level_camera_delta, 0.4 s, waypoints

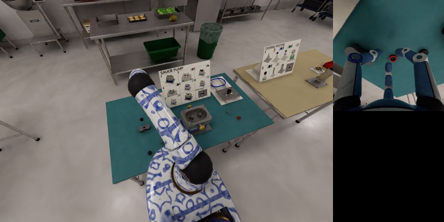R -138 750 594, 1 100 1, -76 1 -65, 36, tips 0 -26 147, 23 13 147, -22 13 147. Base. Head -20 54. Camera 808, 0 81 58, 100 0 0

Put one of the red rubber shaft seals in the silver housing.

R464509499500567501499t500500500i500500499m499500499 B500500500
